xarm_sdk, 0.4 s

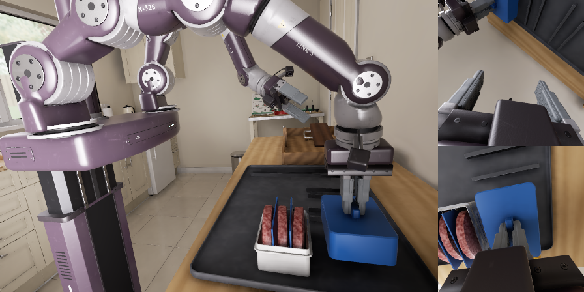R 592 -109 102, 1 12 -99, 100 -4 1, 11. L 525 147 260, 70 -50 -51, 13 80 -59, 94. Base. Camera 477 -554 330, -28 94 -22, 96 26 -10
right.set_servo_cartesian([592.4, -108.7, 102.1, 179.5, -7.2, 87.7])
right.set_gripper_position(102)
left.set_servo_cartesian([524.6, 146.9, 260.4, -130.7, 38.8, -153.5])
left.set_gripper_position(848)
base.move(0.0, 0.0, 0.0)

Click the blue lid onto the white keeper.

right.set_servo_cartesian([562.1, -111.0, 173.0, 179.9, -6.9, 87.7])
right.set_gripper_position(0)
left.set_servo_cartesian([524.4, 147.0, 260.5, -130.7, 38.8, -153.5])
base.move(-0.2, -0.2, 0.0)
